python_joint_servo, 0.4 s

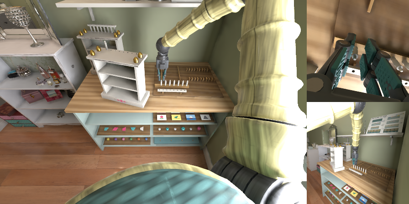R joints 135 31 12 93 -43 -50 43, 788 -404 81, 0 -1 -100, -45 -89 1, 20. Torso joints 516. Base. Camera 123 -34 614, 63 -28 -73, -42 -91 0
arm.servo_j([2.352, 0.547, 0.217, 1.630, -0.747, -0.866, 0.756])
arm.gripper.move(0.020)
torso.move(0.516)
base.move(0.000, 0.000, 0.000)

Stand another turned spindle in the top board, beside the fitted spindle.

arm.servo_j([2.349, 0.546, 0.216, 1.631, -0.747, -0.862, 0.757])
arm.gripper.move(0.000)
